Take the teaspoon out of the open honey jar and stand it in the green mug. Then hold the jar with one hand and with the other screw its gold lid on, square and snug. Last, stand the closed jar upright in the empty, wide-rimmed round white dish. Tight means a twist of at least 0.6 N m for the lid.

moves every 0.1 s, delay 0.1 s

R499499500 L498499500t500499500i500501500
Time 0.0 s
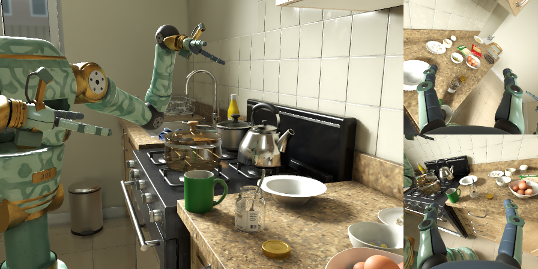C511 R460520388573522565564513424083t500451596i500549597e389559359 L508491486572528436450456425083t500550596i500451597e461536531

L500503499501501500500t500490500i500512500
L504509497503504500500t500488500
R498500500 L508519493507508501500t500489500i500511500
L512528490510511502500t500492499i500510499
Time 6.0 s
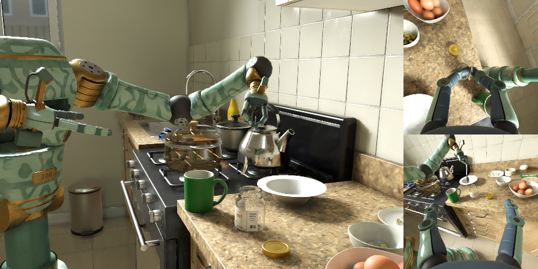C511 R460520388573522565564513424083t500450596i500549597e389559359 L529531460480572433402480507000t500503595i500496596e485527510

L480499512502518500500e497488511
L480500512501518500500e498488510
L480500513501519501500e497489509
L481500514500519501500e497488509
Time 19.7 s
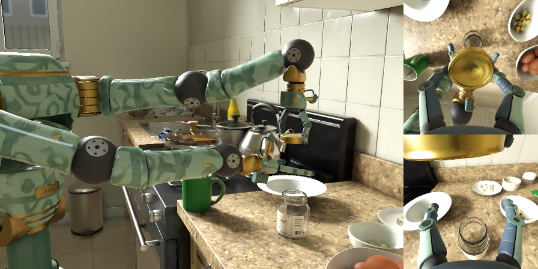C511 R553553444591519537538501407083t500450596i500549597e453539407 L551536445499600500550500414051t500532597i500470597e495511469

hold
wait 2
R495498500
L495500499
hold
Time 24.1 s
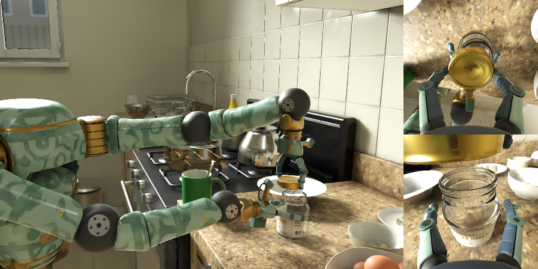C511 R552578444591519537538501407083t500450596i500549597e453570406 L550561445500600500550500414051t500532597i500470597e498537476

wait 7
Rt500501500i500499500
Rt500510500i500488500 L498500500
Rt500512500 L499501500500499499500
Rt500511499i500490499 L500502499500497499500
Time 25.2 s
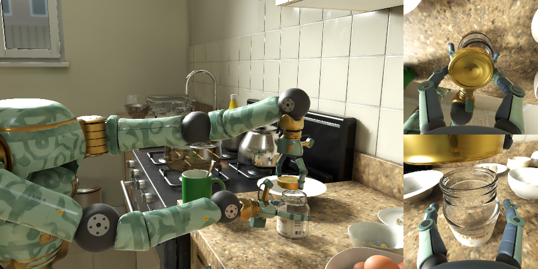C511 R552578445591519537538501407076t500456597i500542598e453570407 L550561445500600500550500414051t500532597i500470597e498537476

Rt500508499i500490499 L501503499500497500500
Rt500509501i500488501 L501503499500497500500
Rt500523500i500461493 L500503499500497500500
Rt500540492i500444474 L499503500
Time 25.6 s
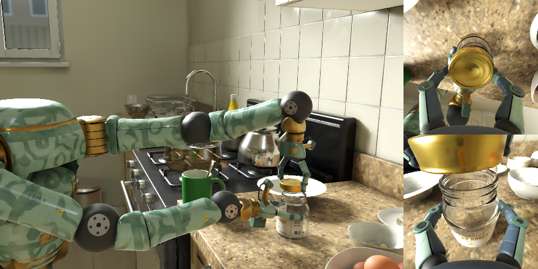C511 R552578445591519537538501407065t500462596i500537597e453570407 L552563445500600500554500416051t500532597i500470597e498536474

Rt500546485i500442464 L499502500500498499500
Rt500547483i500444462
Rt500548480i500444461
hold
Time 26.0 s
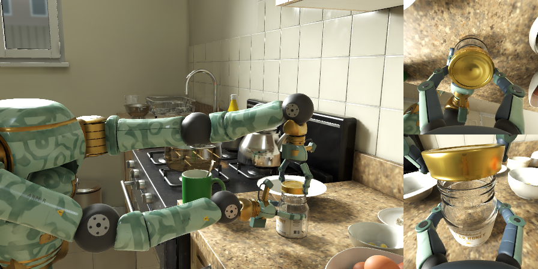C511 R552578445591519537538501407062t500462597i500534597e453570407 L552564445500600500556500417051t500532597i500470597e498537474

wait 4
R496498500
hold
R496498499
hold
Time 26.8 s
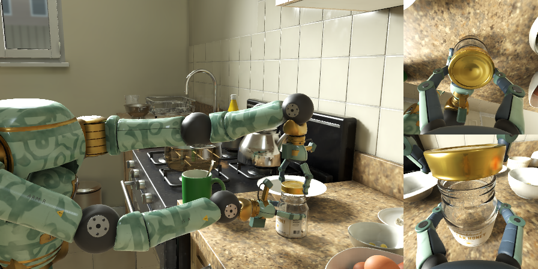C511 R552578445591519537538501407062t500462597i500534597e453571406 L552564445500600500556500417051t500532597i500470597e498537474

hold
L496501500
L494504500
L494506500500503500500
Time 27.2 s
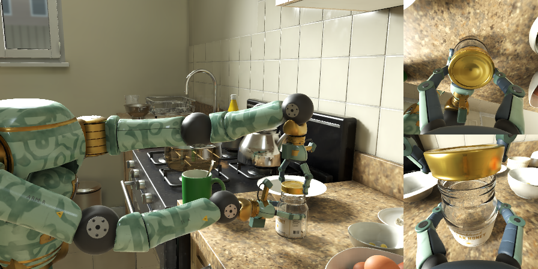C511 R552578444591519537538501407062t500462597i500534597e453571406 L552564445500600500556500417051t500532597i500470597e498538475

L496507500500507500500
L497504500500511500500
L497502500500514500500
L497502500500517500500
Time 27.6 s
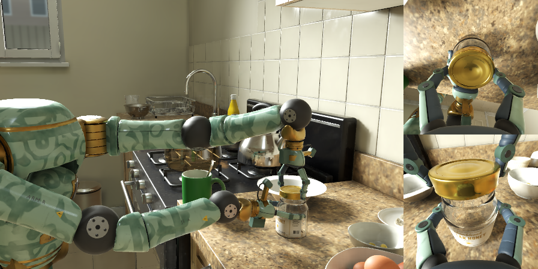C511 R552578444591519537538501407062t500462597i500534597e453571406 L551567445500600500546500411051t500532597i500470597e498539476

R497499500 L497503501500518500500
L497503501500518500500
L497503501500519500500
L497503500500515500500t500455476i500552460
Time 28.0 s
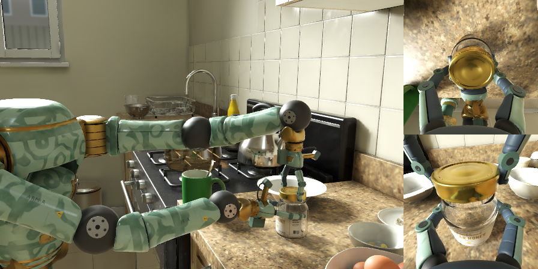C511 R552578445591519537538500407062t500462597i500534597e453571406 L551568445500600500521499402051t500533597i500471596e498540477

hold
L497502500
hold
hold
L497502500501517500500
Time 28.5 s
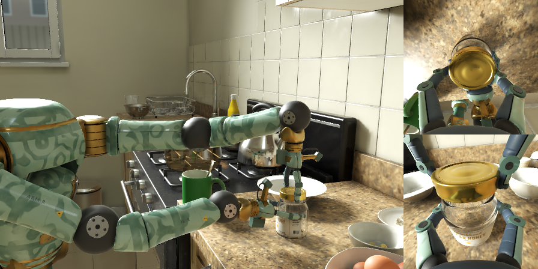C511 R552578445591519537538500407062t500462597i500534597e453571406 L551568445500600499511499401051t500533597i500471596e498540477

L497502500501535500500
L497502501500546501500
L498501501500552501500
L498501501500555500500
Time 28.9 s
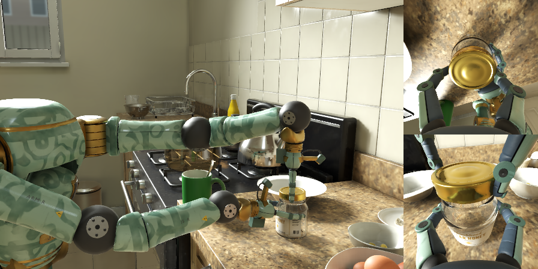C511 R552578445591519537538500407062t500462597i500534597e453571406 L551568446500600500460500409051t500533597i500471596e498540477

L498501501500555500500
L498501501500555500500
L498501500500555501500e499495496
L498501500501555501500
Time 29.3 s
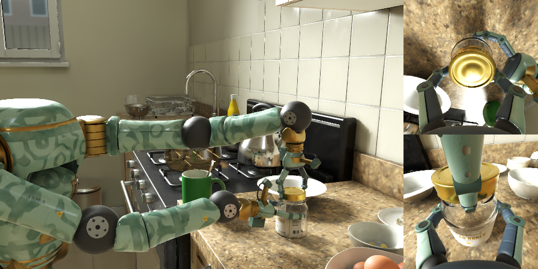C511 R552578445591519537538500407062t500462597i500534597e453571407 L552568446500600500406500467051t500532596i500470596e498539477

L498500500500556500500
L498500500500556500500
L498500501500555500500
L498500500501555500500
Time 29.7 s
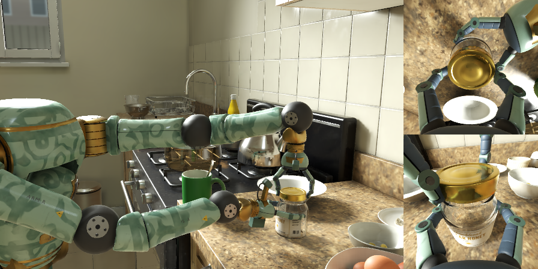C511 R552578445591519537538500407062t500462597i500534597e453571407 L552568446500600500411500546051t500532596i500470596e498538476

L498500500501555500500
L498500499500556501500
L497500499500555501500
L497500499500551500500
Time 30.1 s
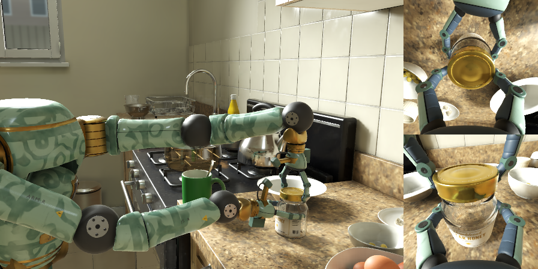C511 R552578445591519537538501407062t500462597i500534597e453571407 L553568445500600499474500596051t500532596i500470596e498538475

L497500500501546500500
L497499500501542500500e499496497
L497499499500539500500
L497499500500534500500
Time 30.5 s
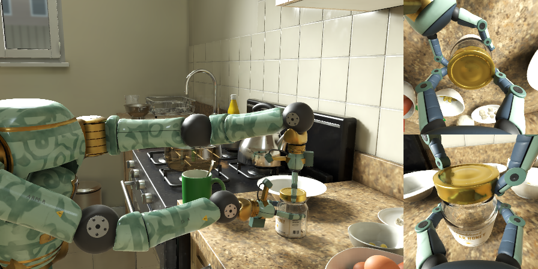C511 R552578445591519537538501407062t500462597i500534597e453571406 L553568445500600500539500592051t500532596i500469596e498537475

L496499499500529499500
L496499500500518499500
hold
hold
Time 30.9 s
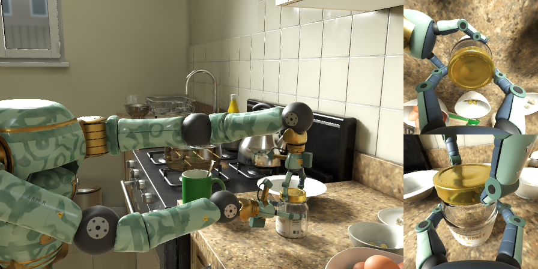C511 R552578445591519537537500407062t500462597i500534597e453571407 L552568445500600499568500573051t500532596i500470596e498537476

L497499500501513500500
L497499500501526500500
L497499500500530500500
L496499500500527500500
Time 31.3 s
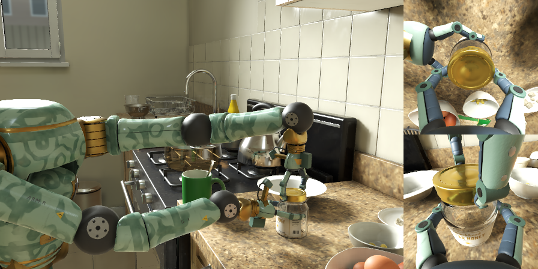C511 R552578444591519536537500407061t500462597i500534597e453571407 L552568445500600500583500555051t500532596i500469596e498537476

L496499501500518500500
Ri500444464
hold
Ri500444467
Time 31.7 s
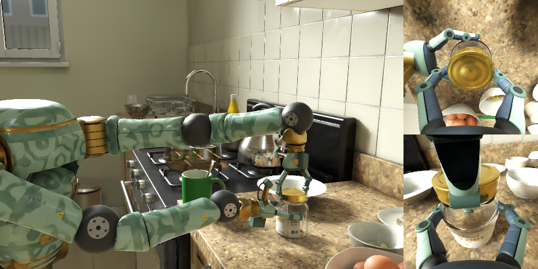C511 R552578444592519535536500407061t500462597i500535594e453571408 L552568445500600500592500539052t500532596i500469596e498537476

L497499500500504500500
L497499500500512500500
L497499501501518499500
L497499501501515499500
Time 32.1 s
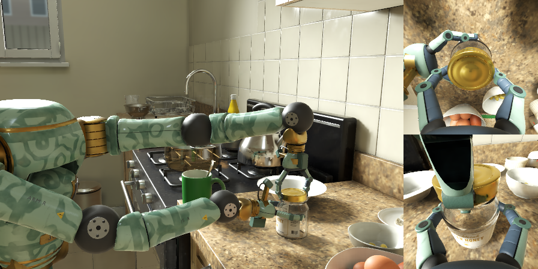C511 R552578444592519535535500406061t500463597i500535593e453571408 L552568444500600500596500528052t500532596i500469595e498537476

hold
L497499500500504500500
hold
hold
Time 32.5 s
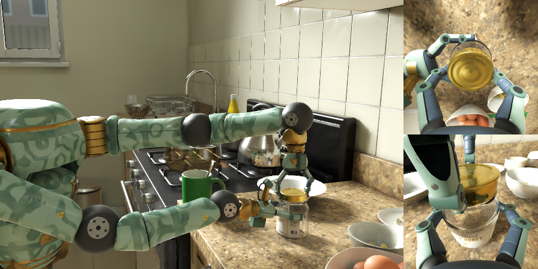C511 R552578444592519534535500406061t500463597i500535593e453571408 L552568444500600500597500523052t500532596i500469595e498537476

Rt500538489i500450480 Lt500464486i500550473
Rt500514500i500473498 Lt500486499i500528495
Rt500499500i500500501 Lt500501500i500499500
Rt500497500i500502500 Lt500503500i500497500
Rt500496500i500504500 Lt500504500i500495500
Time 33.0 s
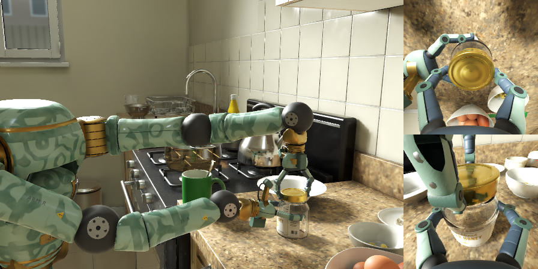C511 R552578444591519536536500407066t500461597i500537594e453571407 L552568445500600500598500522057t500535596i500467596e498537476

Rt500488499i500514501 Lt500513500i500484500
Rt500491499i500514501 Lt500517499i500484500
Rt500496499i500508502 Lt500513499i500489500
Rt500501500i500500502 Lt500504500
